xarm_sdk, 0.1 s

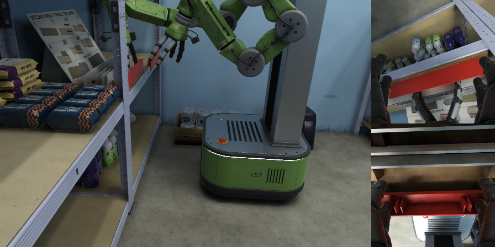R 552 72 540, -14 0 -99, 1 -100 0, 126, tips 18 -74 147, 18 74 147, -18 74 146, -18 -74 147. L 389 123 591, 41 -10 -91, 40 91 8, 126, tips 18 74 147, 18 -74 147, -18 -74 147, -18 74 147. Base. Camera 229 1294 817, 6 -92 -39, -100 -8 3
right.set_servo_cartesian([551.9, 72.4, 539.6, -179.9, 7.9, 0.8])
right.set_gripper_position(850)
right.move_thumb(18.5, -73.7, 146.8)
right.move_index(18.4, 74.1, 146.6)
right.move_middle(-18.4, 73.8, 146.5)
right.move_ring(-18.4, -74.0, 147.0)
left.set_servo_cartesian([388.5, 123.4, 591.1, 174.7, 24.2, 154.2])
left.set_gripper_position(850)
left.move_thumb(18.4, 74.0, 146.5)
left.move_index(18.4, -74.1, 146.7)
left.move_middle(-18.4, -74.0, 146.9)
left.move_ring(-18.4, 73.5, 147.1)
base.move(0.0, 0.0, 0.0)

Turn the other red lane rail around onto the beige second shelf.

right.set_servo_cartesian([551.5, 72.1, 537.6, -179.9, 7.9, 0.8])
right.move_thumb(18.5, -74.1, 146.9)
right.move_index(18.4, 74.1, 146.7)
right.move_middle(-18.4, 74.0, 146.2)
right.move_ring(-18.4, -73.9, 147.0)
left.move_index(18.4, -73.8, 146.8)
left.move_middle(-18.4, -73.4, 146.9)
left.move_ring(-18.4, 74.4, 147.2)
